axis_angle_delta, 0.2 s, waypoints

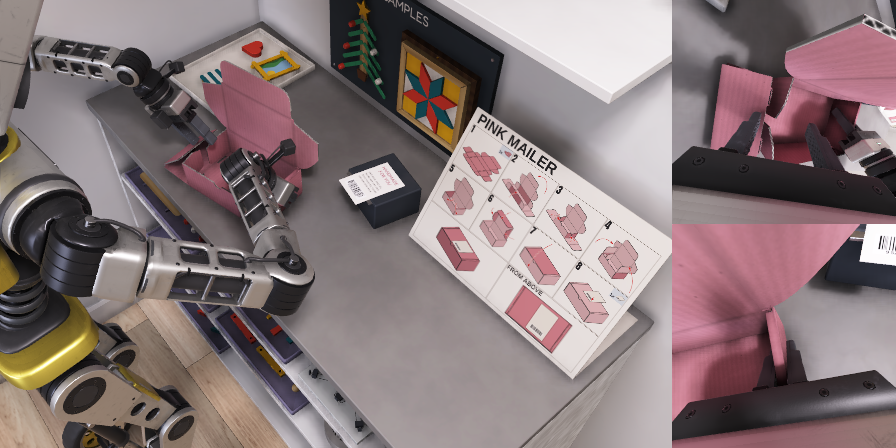R 512 -99 27, 56 7 -83, 13 -99 0, 9. L 456 115 87, 32 -45 -84, 11 -86 50, 63. Base. Camera -92 -868 1090, 45 46 -77, 71 -70 -1

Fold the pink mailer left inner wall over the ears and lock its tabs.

right position: -0.1 0.2 -0.9; rotation: 0.86 0.52 -0.06 0.5; gripper: 0.0
left position: 0.5 -2.1 -0.4; rotation: 0.92 -0.35 0.18 2.5; gripper: 6.2
base: 0.0 0.0 0.0
